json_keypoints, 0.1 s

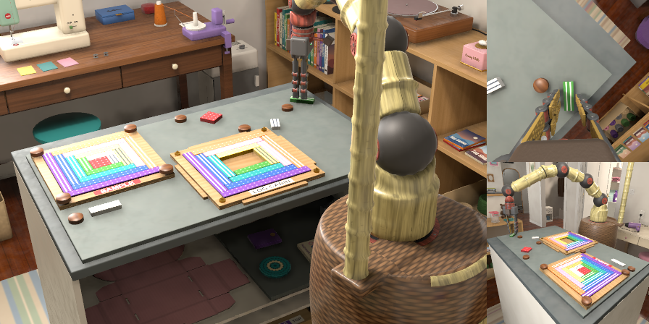R 697 -375 55, 0 0 -100, 52 -86 0, 35. Base. Camera -697 990 920, 68 -54 -50, -64 -77 -3
{"arm": {"points": [697.4, -375.6, 175.4, 683.2, -351.7, 55.4, 711.4, -398.7, 55.3]}, "base": [0.0, 0.0, 0.000]}

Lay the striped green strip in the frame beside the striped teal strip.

{"arm": {"points": [697.3, -375.5, 170.7, 683.4, -351.4, 50.8, 711.2, -398.6, 50.6]}, "base": [-0.2, 0.1, 0.000]}
